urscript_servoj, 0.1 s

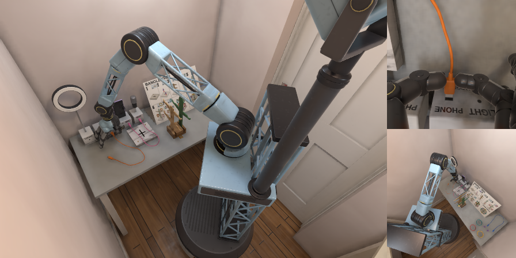R joints 17 57 6 95 -17 25 -47, 760 -159 837, 6 -5 -100, 65 76 1, 10, tips 0 -19 157, 30 95 176, 0 14 159, -30 94 176. Torso joints 618. Camera 182 620 1902, 6 -66 -74, -98 -16 7
servoj([0.2884, 0.9884, 0.1078, 1.6610, -0.2931, 0.4371, -0.8269])
rq_move(238)
set_thumb([0.000, -0.019, 0.157])
set_index([0.030, 0.095, 0.176])
set_middle([0.000, 0.014, 0.159])
set_ring([-0.030, 0.094, 0.176])
set_torso([0.618])

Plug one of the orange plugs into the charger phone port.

servoj([0.2873, 0.9926, 0.1052, 1.6504, -0.2958, 0.4409, -0.8279])
rq_move(255)
set_thumb([0.000, -0.008, 0.151])
set_middle([0.000, -0.005, 0.148])
